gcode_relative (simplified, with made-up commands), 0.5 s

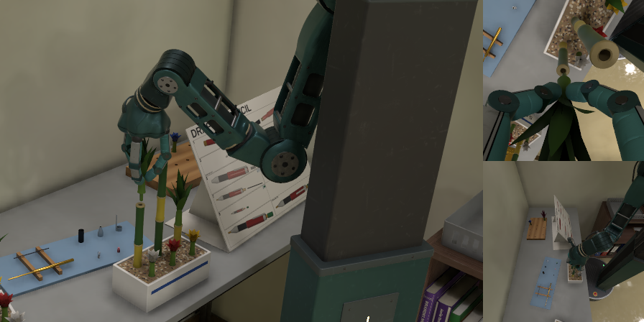R 215 299 276, -1 0 -100, -92 -39 1, 7, tips 0 -11 153, 10 6 152, -11 6 153. Base. Camera -1099 755 988, 80 -41 -43, -41 -91 10

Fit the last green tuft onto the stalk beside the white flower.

G91 G1 X0.4 Y0.4 Z-12.3 A0.0 B0.0 C0.0 S0.0
